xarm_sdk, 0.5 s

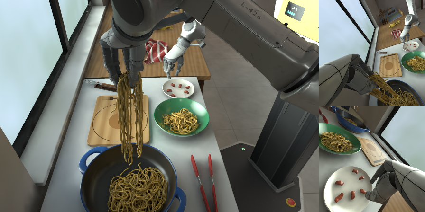R 357 -394 68, 0 0 -100, 98 20 0, 14, tips 15 29 134, 16 72 135, 7 47 81, -11 43 72. L 704 53 413, 0 0 -100, -17 99 0, 0, tips 17 -40 133, 25 -54 136, 2 -53 136, -11 -49 130. Base. Camera 816 466 705, -31 -69 -65, -92 40 2
right.set_servo_cartesian([357.3, -394.3, 68.3, -179.8, -0.2, 101.6])
right.set_gripper_position(119)
right.move_thumb(15.0, 28.9, 134.5)
right.move_index(16.1, 72.2, 135.2)
right.move_middle(6.8, 47.0, 80.5)
right.move_ring(-10.8, 43.4, 71.9)
left.set_servo_cartesian([703.7, 52.5, 413.0, -179.9, 0.0, -170.3])
left.set_gripper_position(0)
left.move_thumb(16.9, -40.4, 133.4)
left.move_index(24.6, -54.2, 135.7)
left.move_middle(1.9, -53.4, 136.3)
left.move_ring(-11.4, -49.1, 130.2)
base.move(0.0, 0.0, 0.0)

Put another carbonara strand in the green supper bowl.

right.set_servo_cartesian([357.0, -394.3, 68.4, -179.8, -0.2, 101.6])
right.move_thumb(15.0, 28.2, 134.7)
right.move_index(16.7, 73.0, 135.4)
right.move_middle(6.7, 47.4, 80.4)
right.move_ring(-10.8, 43.8, 71.8)
left.set_servo_cartesian([614.3, -11.3, 411.7, -179.9, -0.1, -170.3])
left.move_thumb(20.0, -67.7, 121.3)
left.move_index(20.4, -34.9, 126.7)
left.move_middle(5.4, -42.4, 130.2)
left.move_ring(-11.1, -51.7, 131.4)
